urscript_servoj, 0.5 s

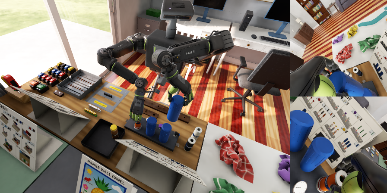R joints 91 19 -103 105 -130 68 -102, 485 23 138, 1 -3 -100, 94 33 0, 32, tips 16 23 124, 21 68 125, 4 71 125, -12 63 122, -28 65 110. L joints 136 17 -130 76 115 -113 140, 489 222 401, 1 -1 -100, 23 -97 1, 51, tips 15 -14 124, 21 -79 125, 4 -81 125, -13 -73 121, -27 -76 109. Torso joints 360. Base. Camera 964 266 891, -63 -28 -72, -45 89 5
servoj([1.5826, 0.3310, -1.7926, 1.8298, -2.2741, 1.1867, -1.7838]) # right
rq_move(171) # right
set_thumb([0.016, 0.023, 0.124]) # right
set_index([0.021, 0.068, 0.125]) # right
set_middle([0.004, 0.071, 0.125]) # right
set_ring([-0.012, 0.063, 0.122]) # right
set_little([-0.028, 0.065, 0.110]) # right
servoj([2.3819, 0.2959, -2.2609, 1.3261, 2.0087, -1.9743, 2.4459]) # left
rq_move(119) # left
set_thumb([0.015, -0.014, 0.124]) # left
set_index([0.021, -0.079, 0.125]) # left
set_middle([0.004, -0.081, 0.125]) # left
set_ring([-0.013, -0.073, 0.121]) # left
set_little([-0.027, -0.076, 0.109]) # left
set_torso([0.360])
set_base([0.000, 0.000, 0.0000])

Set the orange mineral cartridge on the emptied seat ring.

servoj([1.5784, 0.3361, -1.7995, 1.8317, -2.2843, 1.1729, -1.7967]) # right
rq_move(132) # right
set_thumb([0.016, 0.012, 0.124]) # right
set_index([0.021, 0.078, 0.125]) # right
set_middle([0.004, 0.082, 0.125]) # right
set_ring([-0.012, 0.076, 0.122]) # right
set_little([-0.028, 0.076, 0.110]) # right
servoj([2.3819, 0.2957, -2.2608, 1.3249, 2.0087, -1.9749, 2.4451]) # left
rq_move(159) # left
set_thumb([0.018, -0.053, 0.113]) # left
set_index([0.019, -0.057, 0.120]) # left
set_middle([0.005, -0.067, 0.122]) # left
set_ring([-0.012, -0.070, 0.121]) # left
set_base([0.000, 0.000, -0.0001])
